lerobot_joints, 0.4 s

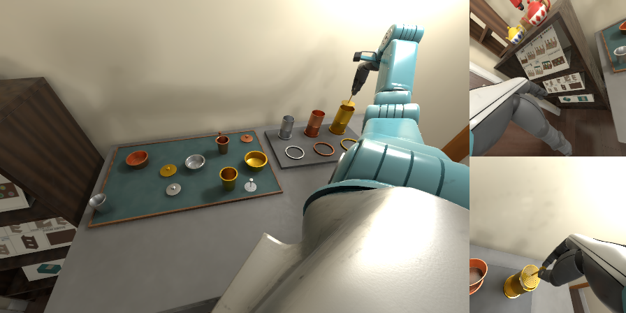R joints 2 70 76 53 25 -81 -4, 188 -877 1011, 1 -2 -100, 35 -94 2, 0, tips 16 38 124, 16 59 125, 7 45 62. L joints 117 61 -103 120 66 -69 64, 516 257 1015, 0 0 -100, -100 0 0, 96, tips 15 12 123, 21 -106 124, 4 -106 125. Torso joints 271. Base. Head -52 45. Camera 133 -64 1329, 44 -55 -71, -79 -62 0
{"right_j1.pos": 2.5, "right_j2.pos": 69.7, "right_j3.pos": 76.3, "right_j4.pos": 52.6, "right_j5.pos": 25.2, "right_j6.pos": -81.2, "right_j7.pos": -3.6, "right_grip.pos": 0, "right_thumb_x.pos": 15.7, "right_thumb_y.pos": 37.5, "right_thumb_z.pos": 124.0, "right_index_x.pos": 16.2, "right_index_y.pos": 58.9, "right_index_z.pos": 125.1, "right_middle_x.pos": 6.5, "right_middle_y.pos": 45.4, "right_middle_z.pos": 62.4, "left_j1.pos": 116.7, "left_j2.pos": 61.5, "left_j3.pos": -103.1, "left_j4.pos": 120.2, "left_j5.pos": 65.7, "left_j6.pos": -69.5, "left_j7.pos": 64.3, "left_grip.pos": 100, "left_thumb_x.pos": 15.2, "left_thumb_y.pos": 12.0, "left_thumb_z.pos": 123.1, "left_index_x.pos": 21.2, "left_index_y.pos": -105.7, "left_index_z.pos": 124.2, "left_middle_x.pos": 4.1, "left_middle_y.pos": -106.2, "left_middle_z.pos": 125.3, "t1.pos": 271.4, "forward.pos": 0.0, "left.pos": 0.0, "turn_left.pos": 0.0, "pan.pos": -51.8, "tilt.pos": 45.1}

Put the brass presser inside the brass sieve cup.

{"right_j1.pos": 2.5, "right_j2.pos": 68.8, "right_j3.pos": 76.4, "right_j4.pos": 51.3, "right_j5.pos": 24.6, "right_j6.pos": -78.6, "right_j7.pos": -4.3, "right_grip.pos": 0, "right_thumb_x.pos": 17.1, "right_thumb_y.pos": 48.6, "right_thumb_z.pos": 120.1, "right_index_x.pos": 17.6, "right_index_y.pos": 47.4, "right_index_z.pos": 121.4, "right_middle_x.pos": 6.5, "right_middle_y.pos": 44.8, "right_middle_z.pos": 63.1, "left_j1.pos": 116.7, "left_j2.pos": 61.5, "left_j3.pos": -103.1, "left_j4.pos": 120.2, "left_j5.pos": 65.7, "left_j6.pos": -69.5, "left_j7.pos": 64.3, "left_grip.pos": 100, "left_thumb_x.pos": 15.2, "left_thumb_y.pos": 12.0, "left_thumb_z.pos": 123.1, "left_index_x.pos": 21.2, "left_index_y.pos": -105.7, "left_index_z.pos": 124.2, "left_middle_x.pos": 4.1, "left_middle_y.pos": -106.2, "left_middle_z.pos": 125.3, "t1.pos": 271.4, "forward.pos": 0.0, "left.pos": 0.0, "turn_left.pos": 0.0, "pan.pos": -51.7, "tilt.pos": 45.1}
